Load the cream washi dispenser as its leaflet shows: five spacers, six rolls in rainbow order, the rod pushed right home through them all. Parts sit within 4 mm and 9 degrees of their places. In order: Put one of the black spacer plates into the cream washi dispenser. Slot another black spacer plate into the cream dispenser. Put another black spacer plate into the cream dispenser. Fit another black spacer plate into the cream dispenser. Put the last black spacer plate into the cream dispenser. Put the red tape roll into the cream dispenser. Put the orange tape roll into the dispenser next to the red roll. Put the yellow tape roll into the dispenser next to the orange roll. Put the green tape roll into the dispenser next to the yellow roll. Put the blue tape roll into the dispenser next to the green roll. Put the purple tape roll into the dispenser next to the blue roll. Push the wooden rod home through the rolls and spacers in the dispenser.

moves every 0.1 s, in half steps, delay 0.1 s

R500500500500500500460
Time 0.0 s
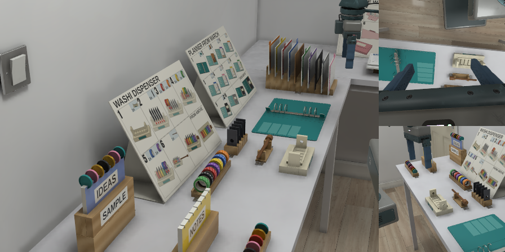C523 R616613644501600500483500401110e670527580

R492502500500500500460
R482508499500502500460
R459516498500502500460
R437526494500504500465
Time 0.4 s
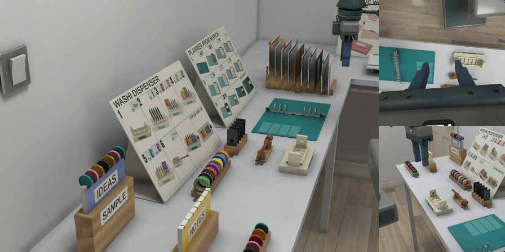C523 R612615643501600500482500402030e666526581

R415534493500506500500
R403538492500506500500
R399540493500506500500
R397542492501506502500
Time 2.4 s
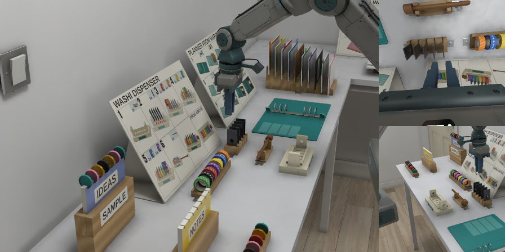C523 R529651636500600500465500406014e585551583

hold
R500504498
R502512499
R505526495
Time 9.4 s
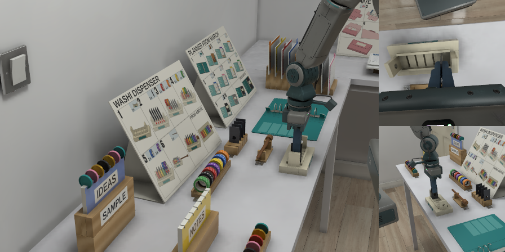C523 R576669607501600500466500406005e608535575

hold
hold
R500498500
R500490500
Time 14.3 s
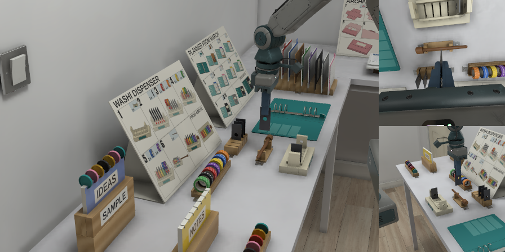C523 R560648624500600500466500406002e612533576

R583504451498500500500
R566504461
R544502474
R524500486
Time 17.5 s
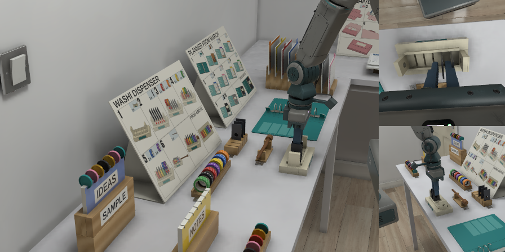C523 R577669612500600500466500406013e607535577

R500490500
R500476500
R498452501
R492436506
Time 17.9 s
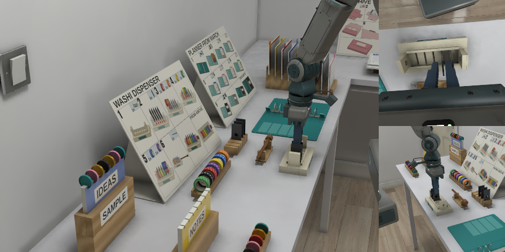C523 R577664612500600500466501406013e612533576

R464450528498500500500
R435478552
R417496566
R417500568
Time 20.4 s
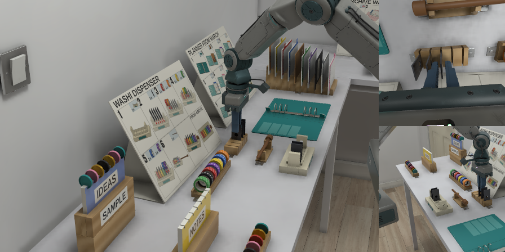C523 R535670645500600499465500406013e580558591

R500500500500500500487
hold
hold
hold
R500492500
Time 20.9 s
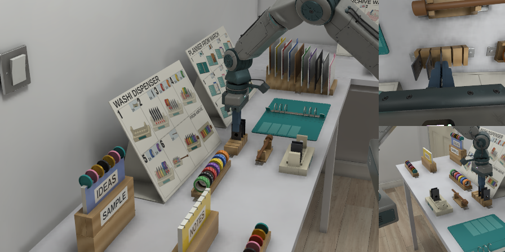C523 R535670645500600499465500406002e580558591

R500482500
R500462500
R500440500
R507420496
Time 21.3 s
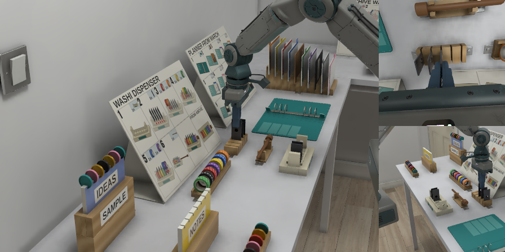C523 R535662645500600499465500406002e583555590

R522412485e542454472
R546428473
R573464457
R590492447
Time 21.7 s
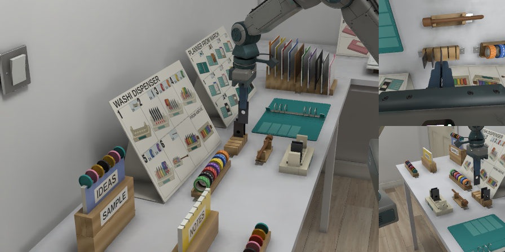C523 R544648640500600500465500406002e594544584

R595502442
R594504439
R595504442500498500500
R590504445
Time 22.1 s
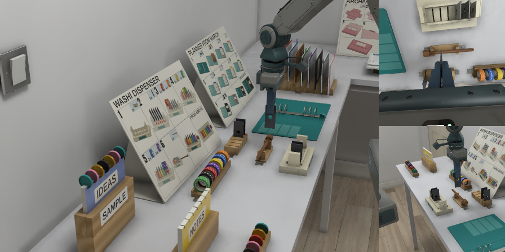C523 R564648628500600500466500406002e611533579

R583504449
R564504459
R544502472
R524500486
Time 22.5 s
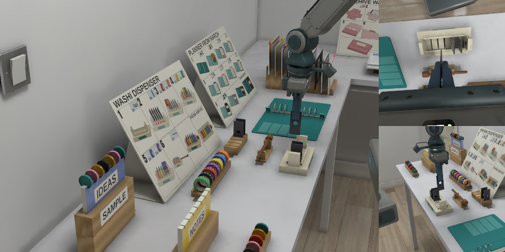C523 R579649619500600500466500406002e625528577

hold
hold
hold
R500500500
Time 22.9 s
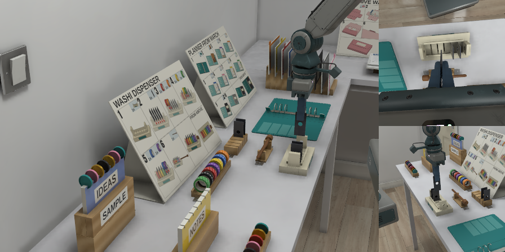C523 R580649619500600500466500406002e627528578

R500502500
R500508498
R499518496
R498534493
R498548491e448516495
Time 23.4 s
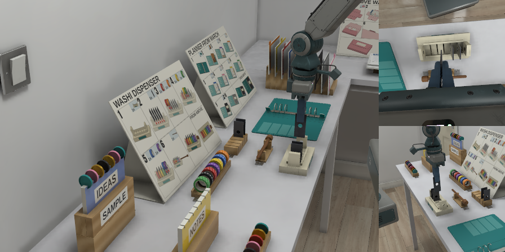C523 R580652618500600500466500406002e623529577

R498552493
R499548498
R500536500
R500526500
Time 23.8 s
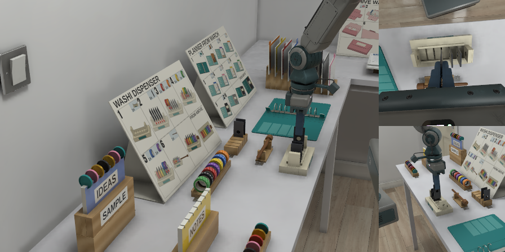C523 R579662617500600500466500406002e613532578

R500516500
R500512500
R502510499
R504510499
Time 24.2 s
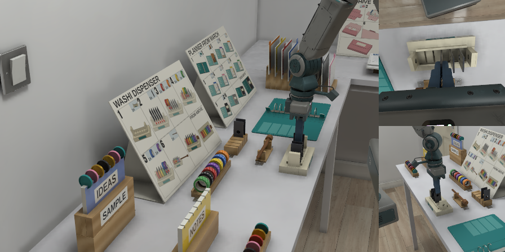C523 R579666617500600500466500406002e610534579

R502506499
hold
hold
R502504500
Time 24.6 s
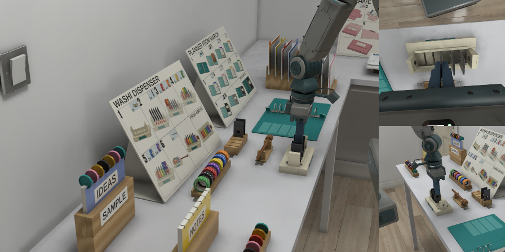C523 R579667617499600500466500406002e610534579

R500508500
R500512500
R498510500
R498508501
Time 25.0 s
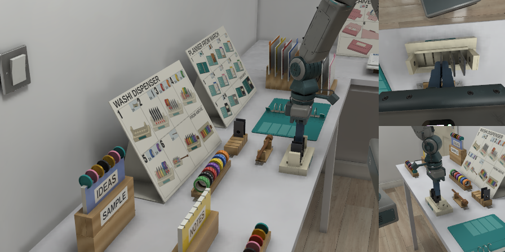C523 R579668617500600500466500406002e608535580

R500506502500500500511
R500504500500500500500
hold
hold
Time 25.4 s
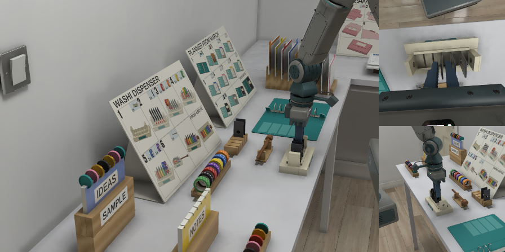C523 R579670617500600500466500406013e607535580

R500496500
R500488500
R500476500
R498452501
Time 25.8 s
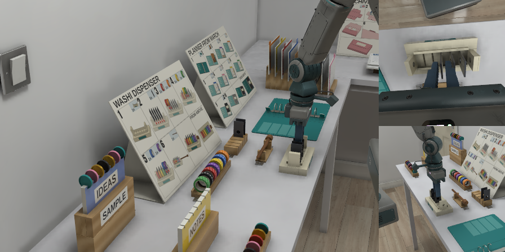C523 R579668617500600500466500406013e609534579

R492436508
R465452530
R435478554
R417496566
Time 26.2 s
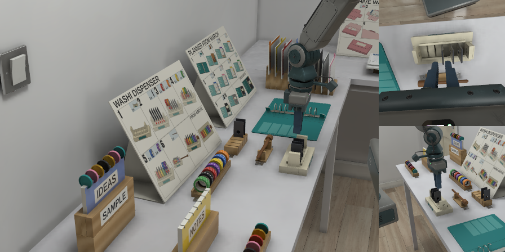C523 R574658621500600500466500406013e611533578

R419500568498502500500e425542520
R421500569
R418500570
R419500568
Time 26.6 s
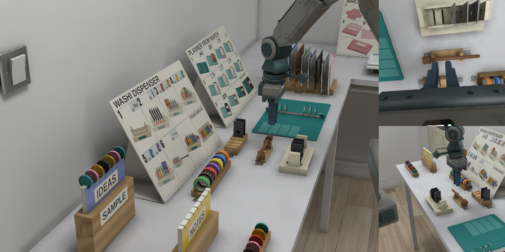C523 R557657635501600499465499406013e596542584

R421500567
R427508560
R440514549
R463520530
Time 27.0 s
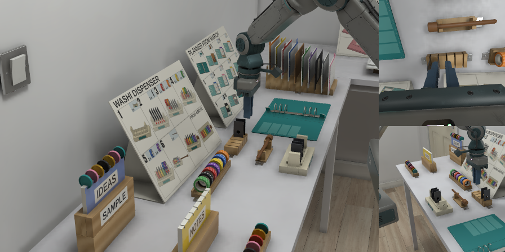C523 R541659648501600499465499406013e585553592

R484522513
R497514503
hold
hold
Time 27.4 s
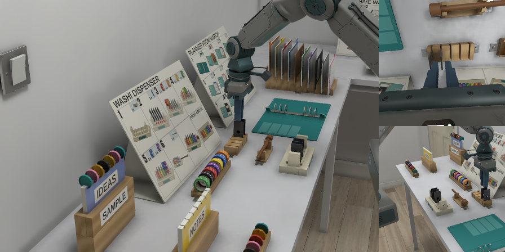C523 R537662651500600499465499406013e583555593

hold
R500508500
R500516500
R500526500
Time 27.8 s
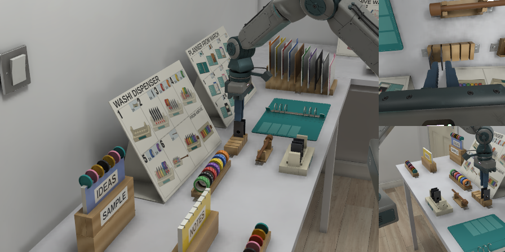C523 R538663651500600499465499406013e582556594

R500528500
R500526500
R500520500
R500510500
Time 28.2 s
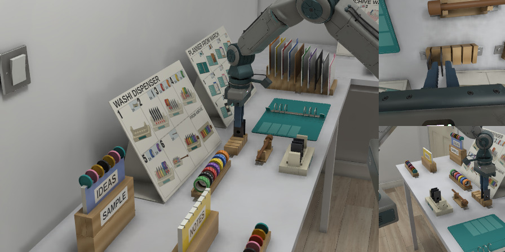C523 R538669651500600499465499406013e581558595

hold
hold
R500500500500500500487
hold
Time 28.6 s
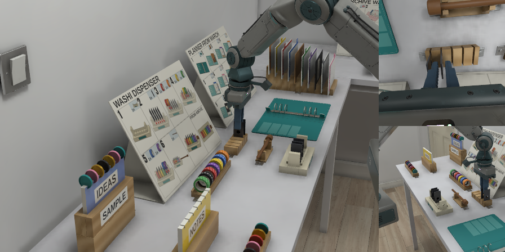C523 R537669651500600499465499406011e581559595

hold
hold
R500494500
R500482500
R500462500
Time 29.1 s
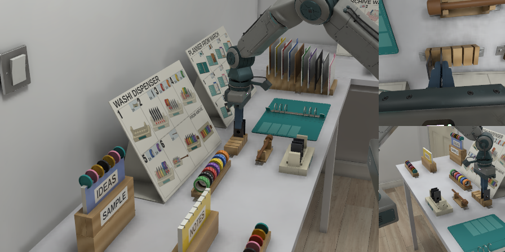C523 R537669651500600499465499406002e581558595

R500440500e515476481
R508422494e527466474
R520412485
R547428471
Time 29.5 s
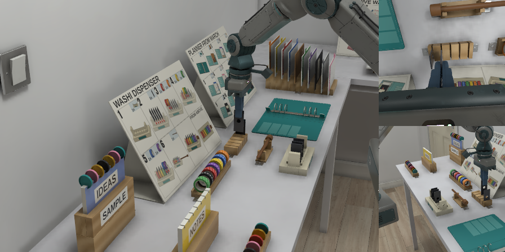C523 R538655650500600499465499406002e587551590

R573462457
R589492444
R594502439
R594504439
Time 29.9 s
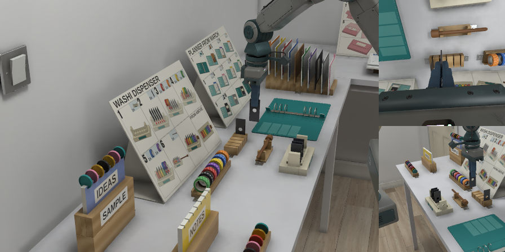C523 R554648641500600499465499406002e602539583

R594504439
R589504442
R582504446
R564504459500498498500
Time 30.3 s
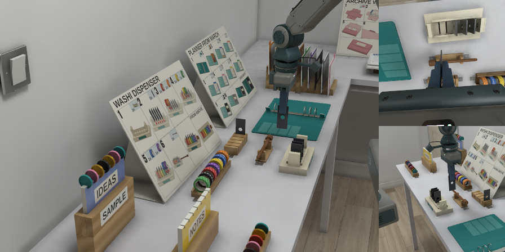C523 R573649628500600499465499406002e619530579

R542502472
R522500485
R510500494
hold
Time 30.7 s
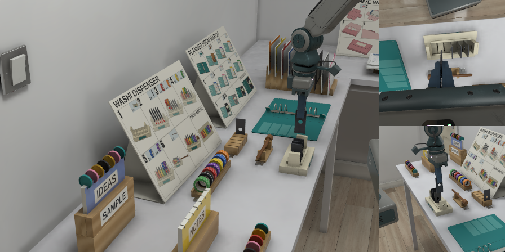C523 R581649623500600500466500406002e625528579

hold
R500508500
R499518498e479506495
R498534493e462510495
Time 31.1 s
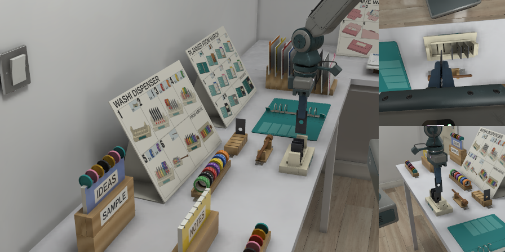C523 R582650623501600500466500406002e623529579

R496548491
R497552495
R499548498
R500538498
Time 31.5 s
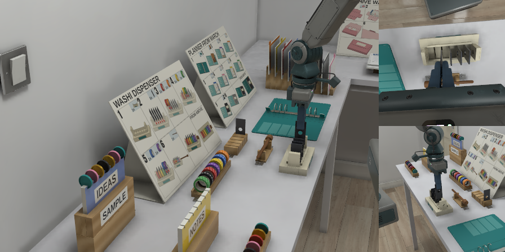C523 R581660622501600500466500406002e613532579

R500526500
R500516500
R500512500
R502510500
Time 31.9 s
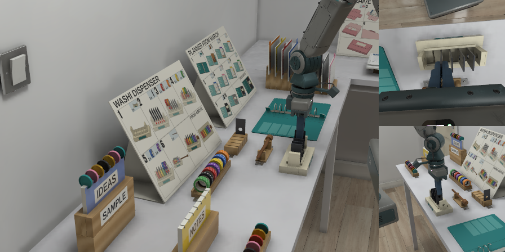C523 R581665622501600500466500406002e610534581

R504510499
hold
R502502499
hold
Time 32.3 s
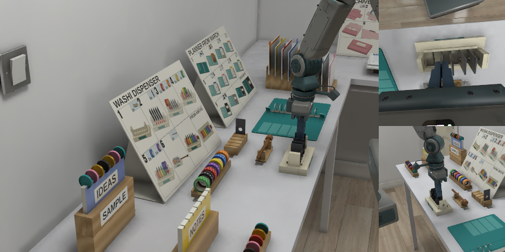C523 R581667622500600500466500406002e609534582

hold
R500504498
R500508500
R500510500
R500510502
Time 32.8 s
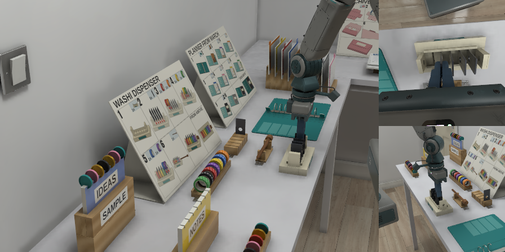C523 R581668622500600500466500406002e608535582

R498508500
R498506500500500500511
hold
hold
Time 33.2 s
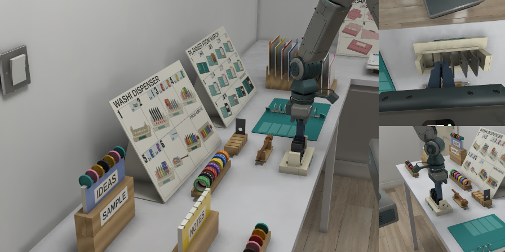C523 R581669622501600500466500406013e606536583

hold
R500498500
R500490500
R500476500
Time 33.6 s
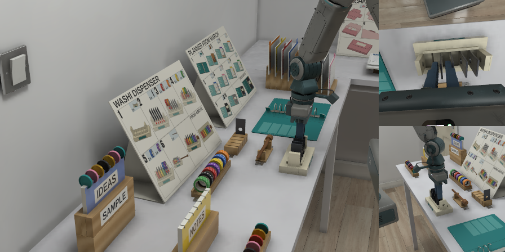C523 R581669622500600500466500406013e607535582

R500452502
R492436508
R465450530
R436478556500502500500
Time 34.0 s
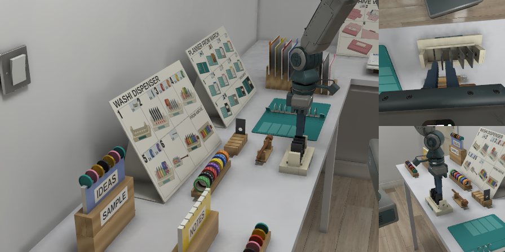C523 R580659623500600500466500406013e614532580

R418496570
R418500570e426542522
R421500569
R418500570
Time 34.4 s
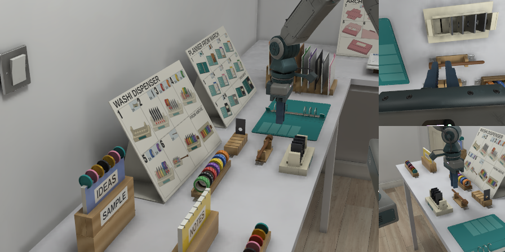C523 R563657637501600499465500406013e599540585

R418500570
R421500569
R429508560
R442514551
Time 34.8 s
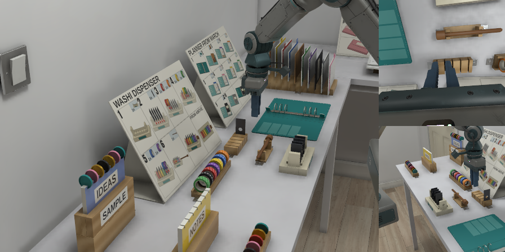C523 R546658651501600499465499406013e587551593

R465520532
R484522513
R498514501
hold
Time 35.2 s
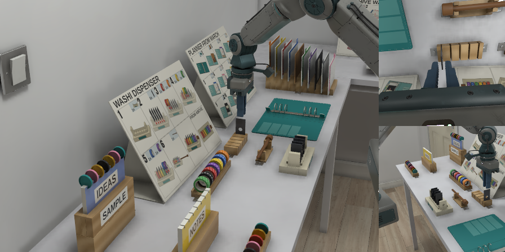C523 R540662657500600499465499406013e583556596

R500500500500502500500
hold
hold
R500506500
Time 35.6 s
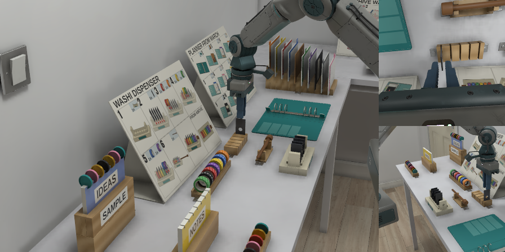C523 R540662657500600499465499406013e583556596

R500516500
R500526500
R500530500
R500526500e487514501
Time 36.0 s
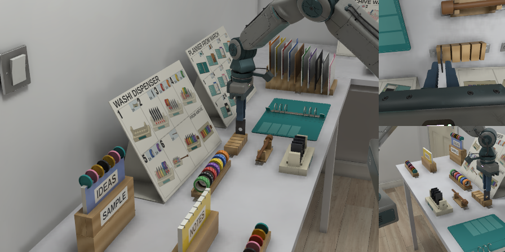C523 R540666657500600499465499406013e582558598

R500520500
R500510500
R500504500
hold
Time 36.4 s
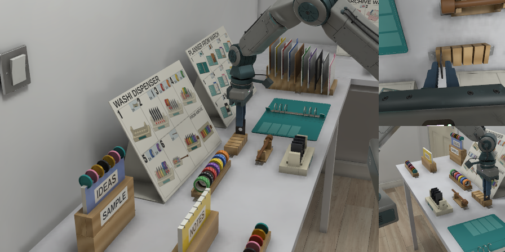C523 R539669657500600499465499407013e580560598

R500500500500500500487
hold
hold
hold
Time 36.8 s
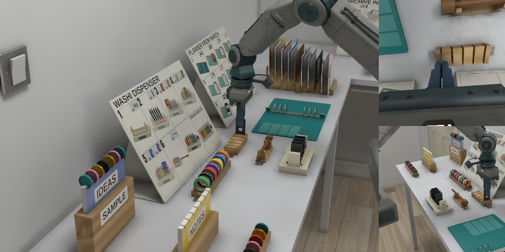C523 R539669657500600499464499407002e580560598

R500494500
R500482500
R500462500
R500438498
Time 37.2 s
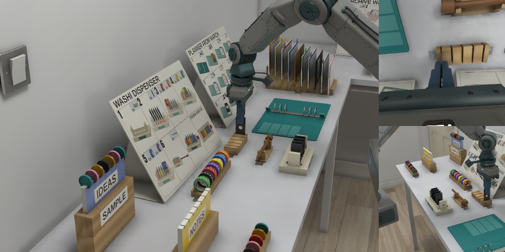C523 R539666657500600499465499406002e581558597

R508420494
R522412487500498500500
R545430470
R572464452
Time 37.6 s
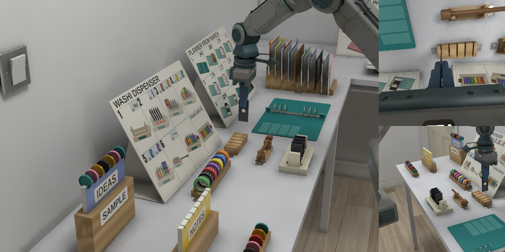C523 R544649654500600499465499406002e590548592

R589492442e562446458
R594502439
R592504439
R592504439
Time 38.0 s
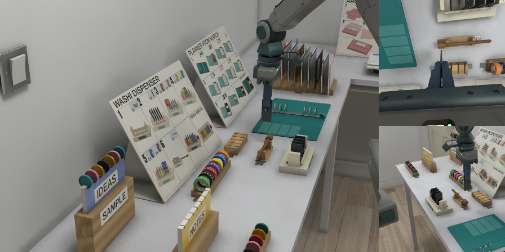C523 R563648641500600500465500406002e605537584

R589504440
R582504446
R565502457
R542502472
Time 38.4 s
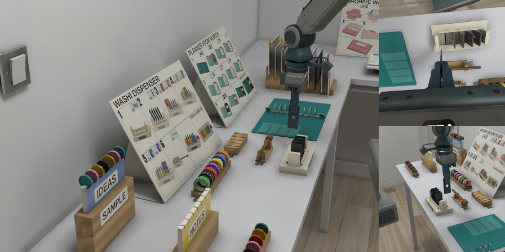C523 R580649630500600500465500406002e621530581

R522502485500498500500
R510500494
hold
hold
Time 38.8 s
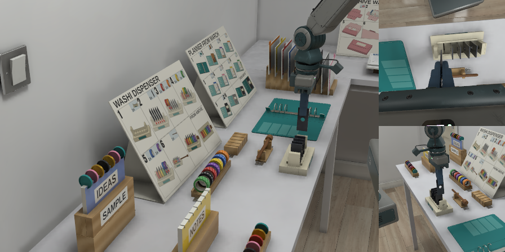C523 R583649628500600500466500406002e624528580

hold
R498508500
R497520497
R496536493
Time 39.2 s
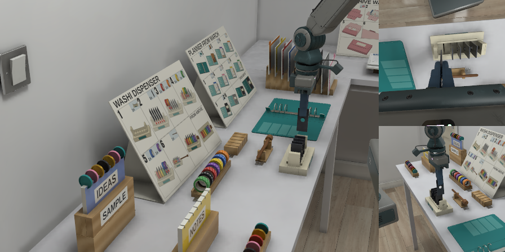C523 R583651628500600500466500406002e622529580

R496548493500500498500
R498552493
R499548496
R500536500
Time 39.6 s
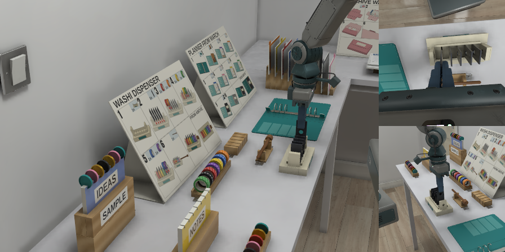C523 R582661626501600500466500406002e613533582

R500524500e474512506
R498516500e481508501
R500514500
R502512500
